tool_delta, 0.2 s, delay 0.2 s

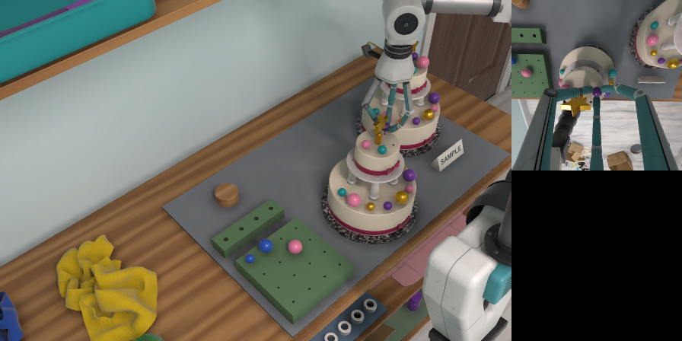R 271 888 1023, 0 100 0, 98 0 20, 16, tips 0 -14 199, 13 8 199, -12 7 200. Camera 1158, -3 71 70, 100 4 0

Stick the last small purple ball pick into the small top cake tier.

R500500513500500500502t500499500i501501500m499501500
